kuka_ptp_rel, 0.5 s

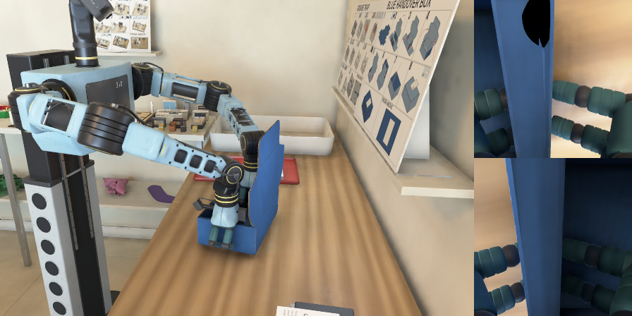R joints 93 22 -121 78 99 -62 -37, 521 -121 12, -1 0 -100, 0 100 0, 9, tips 19 -14 108, 19 12 107, -19 13 107, -19 -14 108. L joints 77 28 -97 78 81 -75 -37, 520 123 12, 0 0 -100, -1 100 0, 5, tips 19 4 108, 19 -17 107, -19 -17 107, -19 4 107. Torso joints 689. Base. Camera 820 -945 592, -29 89 -35, 95 31 1

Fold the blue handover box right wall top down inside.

R: PTP_REL {A1 0.22, A2 0.32, A3 -0.04, A4 0.57, A5 -0.12, A6 0.06, A7 0.24}
R: GRIP(8.3)
L: PTP_REL {A1 0.04, A2 0.03, A3 -0.04, A4 0.32, A5 -0.12, A6 -0.02, A7 0.31}
L: GRIP(0.0)
SET_base({forward 17.5, left -15.3, turn_left 11.23})
